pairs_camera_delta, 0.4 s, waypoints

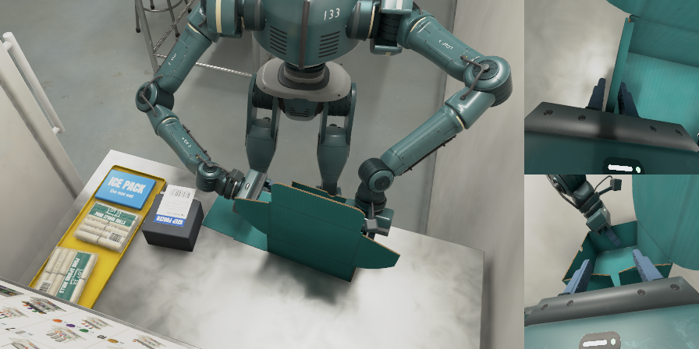R 59 81 1070, 93 37 -9, -35 75 -56, 73. L 238 181 1066, -5 86 51, -92 -24 32, 23. Base. Camera 1005, -1 -60 -80

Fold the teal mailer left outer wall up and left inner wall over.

R: position x=-6 y=-19 z=-22 rotation rx=+4.8 ry=+1.3 rz=+6.2 grip=-8 | L: position x=-3 y=-8 z=-7 rotation rx=+1.1 ry=-5.3 rz=+3.6 grip=-6 | base forward=+0 left=+0 turn_left=+0.0
